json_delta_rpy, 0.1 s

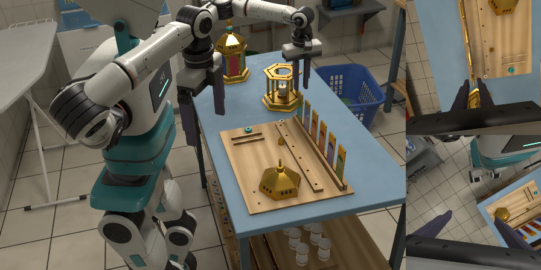R 320 -220 402, 0 0 -100, 32 95 0, 128. L 544 356 184, 0 0 -100, -93 -37 0, 24. Base. Camera 534 -1049 982, -21 79 -58, 98 19 -10

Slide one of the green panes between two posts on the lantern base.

{"left": {"position": {"x": 0.0, "y": 0.1, "z": -8.0}, "rotation": {"roll": 0.0, "pitch": 0.0, "yaw": -0.5}}}
